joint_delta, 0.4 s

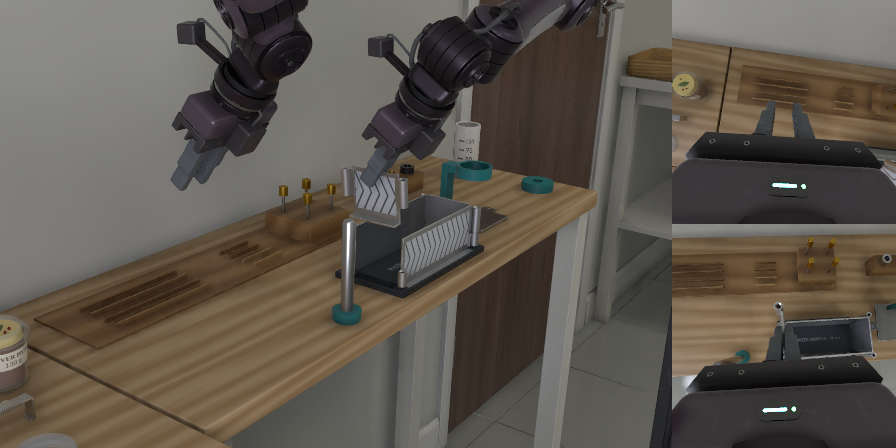R joints 36 9 -99 99 7 -94 -91, 334 92 156, 56 -8 -82, 0 -100 10, 2. L joints 53 79 -96 119 -16 -41 -77, 444 307 183, 57 3 -82, 5 -100 0, 24. Torso joints 916. Base. Camera -309 1037 503, 56 -75 -34, -80 -60 2

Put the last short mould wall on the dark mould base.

R500495491484500509507498 L500500500500501500500500 B500500500
